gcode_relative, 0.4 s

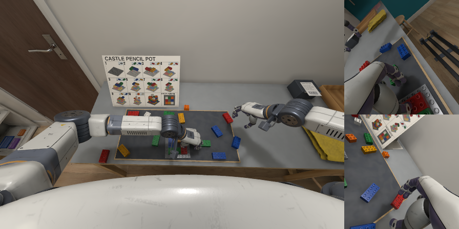R 424 -338 143, 0 0 -100, 87 49 0, 54, tips 15 12 124, 23 82 125, 6 81 125, -10 40 66, -21 39 60. L 334 -96 47, 1 1 -100, 2 100 1, 42, tips 14 -17 124, 24 -74 126, 7 -74 125, -10 -40 66, -21 -39 59. Base. Head -1 58. Camera 116 0 697, 53 -1 -85, -2 -100 0

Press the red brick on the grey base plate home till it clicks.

T1 G91 G1 X0.0 Y0.0 Z0.0 A0.0 B0.0 C0.0 S54.0
T2 G91 G1 X0.6 Y0.2 Z-1.4 A0.0 B0.0 C0.0 S27.3
T2 M100 (thumb) 0.5 -2.7 0.3
